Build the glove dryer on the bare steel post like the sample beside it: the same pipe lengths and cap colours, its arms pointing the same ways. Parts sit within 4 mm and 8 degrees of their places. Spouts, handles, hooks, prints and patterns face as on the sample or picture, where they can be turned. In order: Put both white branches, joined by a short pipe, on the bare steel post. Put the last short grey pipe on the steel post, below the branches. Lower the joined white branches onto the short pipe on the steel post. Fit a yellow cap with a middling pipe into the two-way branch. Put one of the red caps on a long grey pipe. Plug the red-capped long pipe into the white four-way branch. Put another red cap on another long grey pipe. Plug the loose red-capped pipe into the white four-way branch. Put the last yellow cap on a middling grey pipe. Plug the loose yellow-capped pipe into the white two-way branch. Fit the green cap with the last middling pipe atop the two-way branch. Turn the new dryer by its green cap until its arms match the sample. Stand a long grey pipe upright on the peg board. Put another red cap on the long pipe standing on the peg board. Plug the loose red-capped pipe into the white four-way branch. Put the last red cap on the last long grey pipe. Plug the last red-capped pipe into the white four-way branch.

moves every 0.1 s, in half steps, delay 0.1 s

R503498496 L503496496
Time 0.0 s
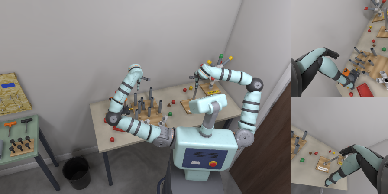C546 R590743521500600500504500600080t513490603i518589604m503590605e662708479 L495741513500600500495500400081t513510603i518411604m503410605e462745443

hold
R497500495497502504500
R489506492492504511500e497504505
R482514486486506518500e499506506
R478518479481508523500e500508508
R469520473476512530500e500510512
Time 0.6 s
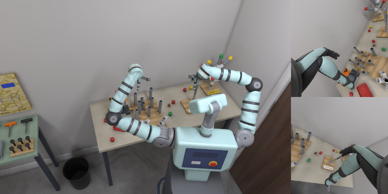C546 R586746518491599492508509599080t513490603i518589604m503590605e662709480 L495741512500600500495500400081t513510603i518411604m503410605e462745443

R462522468468518537500e499512514
R454522462461522541500e499516516
R447518459453528544500e499518516
R442510454442536548500e498520518
R438500451431544550500e500522520
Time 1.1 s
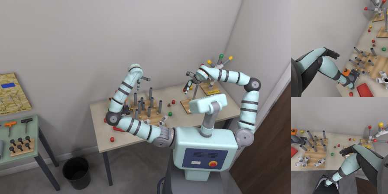C546 R572751508452580465518548586080t513490603i518589604m503590605e661712483 L495741512500600500495500400081t513510603i518411604m503410605e462745443

R436490453421552550500e500524522
R437478457411560548500e500526522
R439466468397566545500e504530523
R444458483386570539500e501532525
R451452500373574532500e499532524
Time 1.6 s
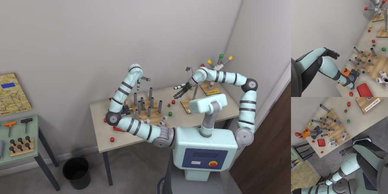C546 R553745498407515467513599509080t513490603i518589604m503590605e661718488 L495741512500600500495500400081t513510603i518411604m503410605e462745443

R457454520360574527500e501536525
R466462538349574521500e501538525
R477474555342572516500e501540525
R487490567334568512500e502540523
R494506572331564511500
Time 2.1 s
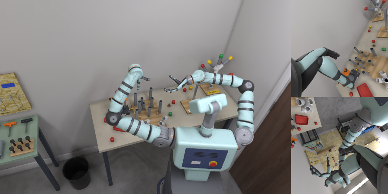C546 R542735510408500539462526411080t513490603i518589604m503590605e661726494 L495741512500600500495500400081t513510603i518411604m503410605e462745443

R496514571337566508500
R494504550371570505500
R495482524417570498500
R506466509453570493500
R526464511465572493500
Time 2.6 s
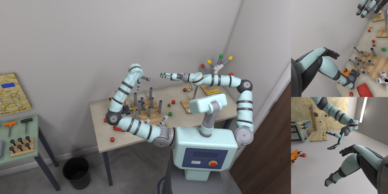C546 R542737525441557557422442477080t513490603i518589604m503590605e659726494 L495741513500600500495500400081t513510603i518411604m503410605e462745443

R551476520460576496500
R572492527451578502500
R587504523446578506500e498464469
R593514514444576507500e504478480
R589520501445572508500e505484485
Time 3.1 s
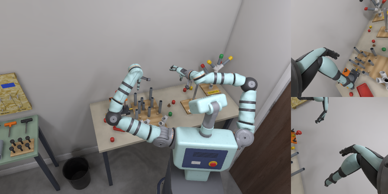C546 R560736531481584551435451557080t513490603i518589604m503590605e657712484 L495741512500600500495500400081t513510603i518411604m503410605e462744443

R584520490450566506500e507488487
R577516483455560503500e506492489
R568512477461552500500e504494493
R560508475467544500500e504494493
R550504475474536499500e504494493
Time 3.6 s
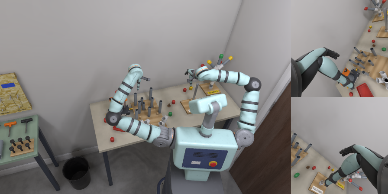C546 R580742527496599516482483597080t513490603i518589604m503590605e660709480 L495741512500600500495500400081t513510603i518411604m503410605e462745443

R542502476478528496500e501496496
R533498480484522497500e500496498
R524498484488516498500e500498498
R516498489492510498500e498500500
hold
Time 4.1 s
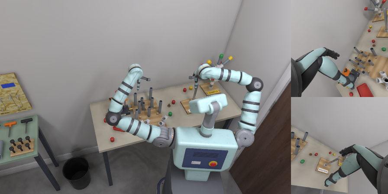C546 R589744521500600500504500600080t513490603i518589604m503590605e661708479 L495741512500600500495500400081t513510603i518411604m503410605e462744443

hold
hold
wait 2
R503496495
R505494495
hold
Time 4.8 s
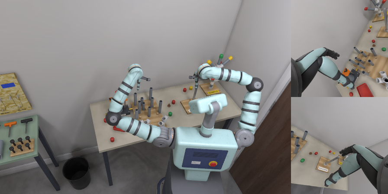C546 R590743521500600500504500600080t513490603i518589604m503590605e662707478 L495741512500600500495500400081t513510603i518411604m503410605e462744443

hold
R503498496
hold
B501500503
B505501513
B511501529
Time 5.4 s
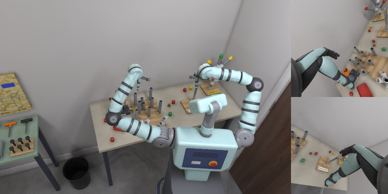C546 R589743521500600500504500600080t513490603i518589604m503590605e662707478 L495741512500600500496500400081t513510603i518411604m503410605e462744442

B517502545
B521503557
B524504563
B525504565
B523503563
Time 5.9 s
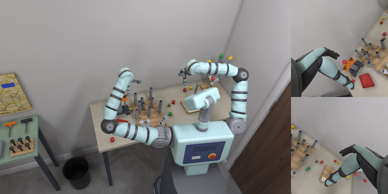C546 R566743530500600499484500599080t513490603i518589604m503590605e647708499 L475741502500600500516500401081t513510603i518411604m503410605e458744429

B520503555
B516502542
B510501527
R507496497500500500500
hold
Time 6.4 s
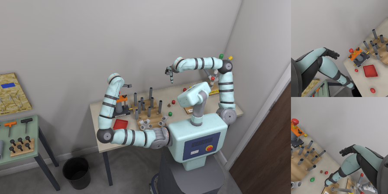C546 R546743533500600500468500595080t513490603i518589604m503590605e630707518 L461742491500600500532500405081t513510603i518411604m503410605e455745414

hold
hold
hold
hold
hold
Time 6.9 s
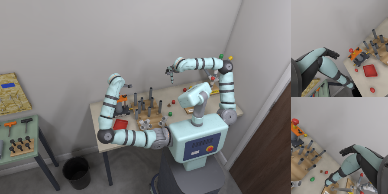C546 R547743532500600500469500595080t513490603i518589604m503590605e629707518 L461741491500600500531500405081t513510603i518411604m503410605e455744414

R505496497i501500500
Rm501500500
Ri502500500m502500500
hold
hold
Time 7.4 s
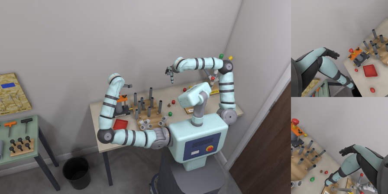C546 R547743532500600500469500595080t513490603i519589604m505590605e629707518 L462741491500600500531500405081t513510603i518411604m503410605e455744414

hold
hold
R505500497i500499501 L504496499m500501500
R504512493t500506501i500491501m500494500 L505492507t500494501i500506501m500506500
R502530488500498500500t500511501i500486501m500488500 L506490522t500489501i500511501m500512500
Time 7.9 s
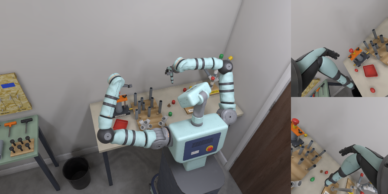C546 R547744532500600500469500595080t513490603i520589604m505590605e629707518 L462741491500600500531500405081t513510603i518411604m503411605e456744414

R501556484500490500500t500512501m500488500 L509488536t500488501i500512501m500512500
R502576478500480500500t500512500i500490499m500488500 L510486543502500502500t500488500i500511500m500512500
R501588474500474502500t500511500i500489500m500488500 L509488536t500489500i500511500m500512500
R501592474500470502500t500511500i500495500m500489500 L507490526t500489500i500511500m500511500
R500594471500470500500t500506500i500495500m500495500 Lt500494500i500503500m500502500
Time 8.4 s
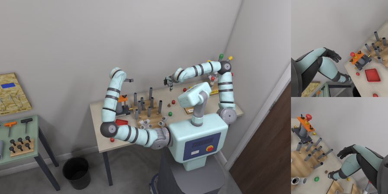C546 R547763527500600500454500589051t513507605i520569605m505571605e630713524 L463739501499600500531500405052t513493605i518429606m504429605e460734416

R500594469500470500500t500504500m500496500 L502496500t500499500i500501500m500501500
R500594469500470500500i500497500m500499500e491568545 Lt500499500i500502500m500501500
R500594469500470500500t500509499i500495500m500495499e488572542 Lt500492499i500508499m500505499
R502594472498478502500t500501500i500499500m500499500 Lt500499500i500502500m500502500
R501594474498486500500t500508499i500496499m500495499 Lt500495500i500503500m500502500
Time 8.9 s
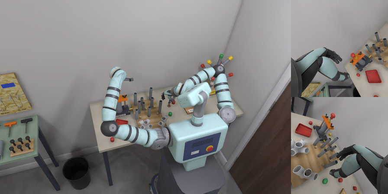C546 R546790519500600501431500572037t513515604i520564605m505565605e628729535 L463739502500600500531500405039t513486604i518436605m504434605e461732417

R500594471500492500500t500497500i500502500m500501500 Lt500502500i500498500
R500594471
R501588476 Li500498500
R502580478 L504496499
R503560484
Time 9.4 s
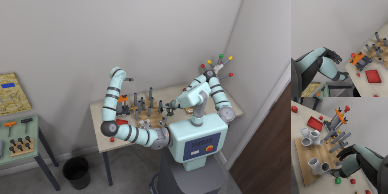C546 R545816512500600500428500569039t513514604i520566605m505565605e618745540 L463739502499600500531501405040t513487604i518435605m504435605e461733417

R502538492
R503516496
R502504498
hold
R502496498
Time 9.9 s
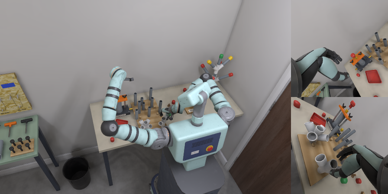C546 R545824511500600500428500569039t513513604i520566605m505565605e615753541 L463739502499600500531500405040t513487604i518434605m504435605e461732417

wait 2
L505496497
R502496500 L507494495
hold
L505494497
hold
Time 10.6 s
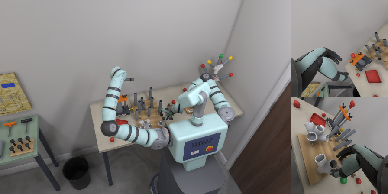C546 R545824511500600500428500569039t513513604i520566605m505565605e615753541 L463738502499600500531501405040t513487604i518434605m504435605e461732417

hold
R500506500
R498516502
R498524502
R500526500t500503500i500497500m500498500
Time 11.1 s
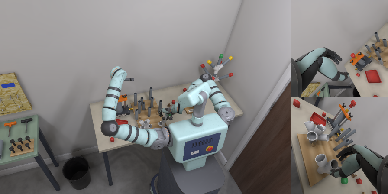C546 R545826511500600500428500569040t513513604i520566605m505565605e614754541 L463738502499600500531501405040t513487604i518434605m504435605e461732417

R502522498t500504500i500498500m500499500
R502516498t501510499i500495500m500496500
R502508498t500501500i500499500m500500501
Rt500507499i500496499m500496499
Rt499497501i500501500m500500501
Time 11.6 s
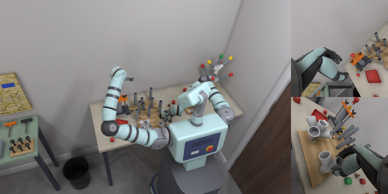C546 R544832511500600500428500569030t513519604i520562605m505563605e613759541 L463738502499600500531500405040t513487604i518434605m504435605e461732417

Rt500500501i500498500m500497500
Rt500498501i500501501m500493501
Rt500503499i500499500m500498499
Rt501512497i500495499m500495498
Rt501519495i499491498m500494497
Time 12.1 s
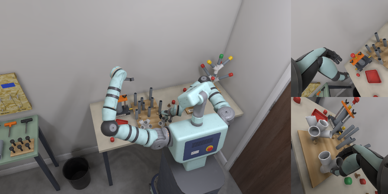C546 R544832511500600500428500569029t513518605i520562606m505558606e613759541 L463738502499600500531500405040t513487604i518434605m504435605e461732417

Rt501511498i500495499m500495498
Rt500511498i499494499m500494498
Rt501512498i499493499m500493498
Rt501513497
Rt501514497i499492499m500492498
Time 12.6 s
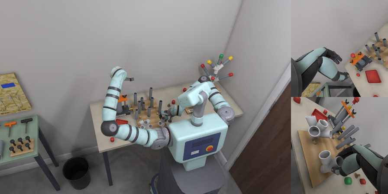C546 R544832511500600500428500569025t513521604i520560605m505559605e613759541 L463738502499600500531500405040t513487604i518434605m504435605e461732417

Rt501515496i499492498
R502494498
R502480498t501516495
R502464500m499492497
R496450507t501517495i499492498
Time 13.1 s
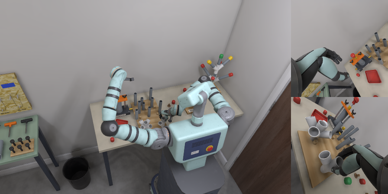C546 R544830511500600500428500569025t513521604i520559605m506558605e613758541 L463738502499600500531500405040t513487604i518434605m504435605e461732417

R489438516t502518495i499491498m499491497
R477430534t502519494i499490497
R466424550
R462422560m500491497
R459422561500498502500i499490498
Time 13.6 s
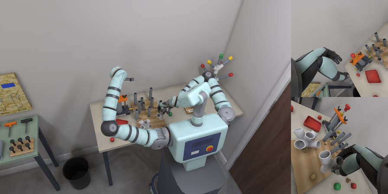C546 R539814519500600500428500569024t513521604i520559605m505558605e617747540 L464738502499600500531501405040t513487604i518434605m504435605e461732417

R457422561500496502500
R457428563500496502500
R454440568502494502500
R448458575502494502500
R442486578502494502500
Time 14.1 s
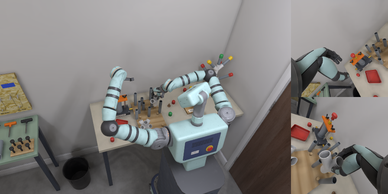C546 R526795537500600499425500566024t513522604i520559605m505558605e617743539 L463738502499600500531501405040t513487604i518434605m504435605e461732417

R442512578502494500500
R442532576502494502500
R443542572502494502500
R448546565502496502500
R456546559502496502500
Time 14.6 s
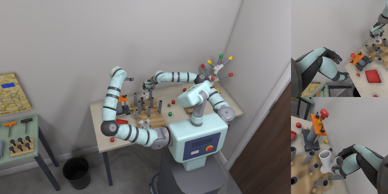C546 R510799558500600498421501562024t513522604i520559605m505558605e603755537 L463738502499600500531500405040t513487604i518434605m504435605e461732417

R472538537
R489528516
R497514504
R502506500502498500500 L505496497
R502502498
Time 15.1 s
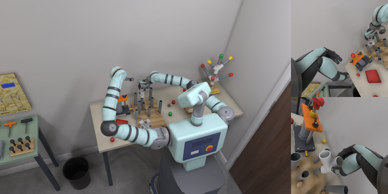C546 R502808568499600499420500560024t513522604i520559605m505558605e593763532 L463738502499600500531500405040t513487604i518434605m504435605e461732417

Rt500519494
hold
hold
hold
hold
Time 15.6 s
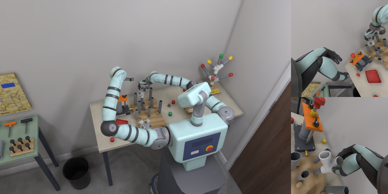C546 R502809568499600499420500560024t512522604i520559605m505558605e592764531 L463738502499600500531500405040t513487604i518434605m504435605e461732417

hold
R505494497
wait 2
Rt502518495
hold
R505498495
R505500493502500502500
R505502493501500504500
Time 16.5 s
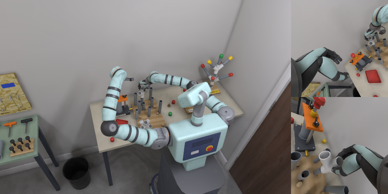C546 R502809568499600499420500560024t512521604i520559605m505558605e593764532 L463738502499600500531500405040t513487604i518434605m504435605e461732417

R505504495
R505504497
R503506496t503519494
R503508496
R504508499
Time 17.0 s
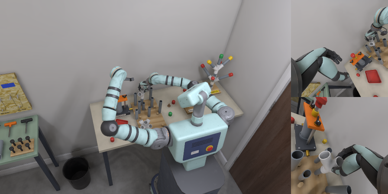C546 R503811567497600499420498560024t512521604i520559605m505558605e594765533 L463738502499600500531500405040t513487604i518434605m504435605e461732417

R504506499
hold
hold
hold
R502502498t503528489i498484495m500487495
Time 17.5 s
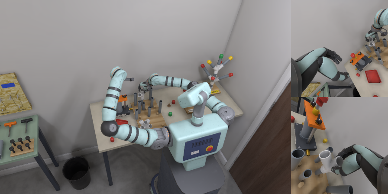C546 R503813567497600500420498560024t513522604i520559605m505558605e594766533 L463738501499600500531501405040t513487604i518434605m504435605e461732417

R502506498t503532486i498482494m500484494
R505510497t503534485i498480493m500483493
R504512499
R502514498
R502516498500500500500
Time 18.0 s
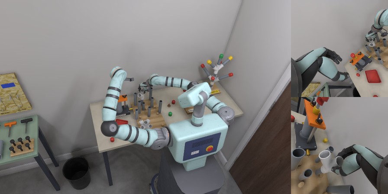C546 R503814567497600500420498560023t512522604i520558605m506557605e594767533 L464738501499600500531501405040t513487604i518434605m504435605e461732417

R502518498
R502520498
R502522498
R502520498t506534485
R504520499
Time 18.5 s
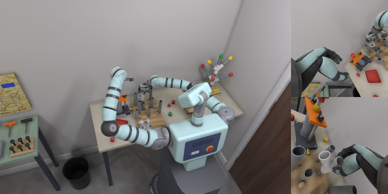C546 R503816567497600500420497560023t511522604i520558605m506557605e594768532 L464738501499600500531501405040t513487604i518434605m504435605e461732417

R505520497
R503520496
R502516498
Rt505535484i498483495
hold
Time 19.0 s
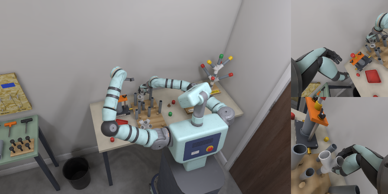C546 R503818567496600500420497560023t511522604i520558605m506557604e594770532 L464738501499600500531501405040t513487604i518434605m504435605e461732417

hold
R502506498t505533486i497484495m499485494
R502496498t505529488i497486496m499486495
R502482498t504527490i497487497m499488496
R505464497t504525491i498488497m499489496e498476500
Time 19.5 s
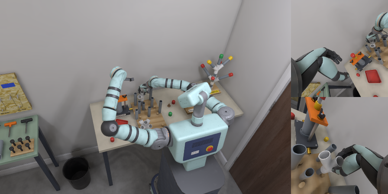C546 R502818567497600500420498560023t511522604i520558605m506557605e594770532 L463738502499600500531500405040t513487604i518434605m504435605e461732417

R505440495t503524492
R506424491500498500500t503523492i499488497 L507496493500500500500
R509410485500490500500m500490496 L505496495
R511398476502482500500t503522493i499489497
R516400458502476500500
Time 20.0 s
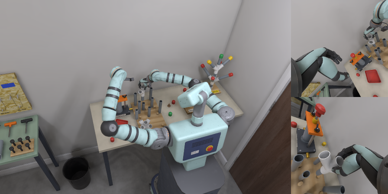C546 R503799565497600500417498555024t511522604i521559605m505558605e596760533 L463738501500600500531500405040t513487604i518434605m504435605e461732416

R522412441500474500500t503521493
R528430422498474500500e535460511
R532448409500476500500t502521493
R532468400500476500500i498490497
R527484395498474500500
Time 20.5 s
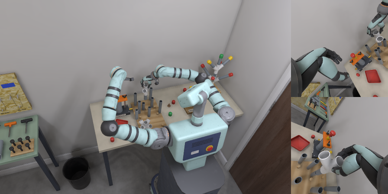C546 R509781546497600501406497535024t511522604i521558605m506558605e605749536 L463738501500600500531500405040t513487604i518434605m504435605e461732417

R519498392498474500500
R509510392498474500500 L502498498
R501518392498474498500
R497524393498476498500
R495528401496476499500
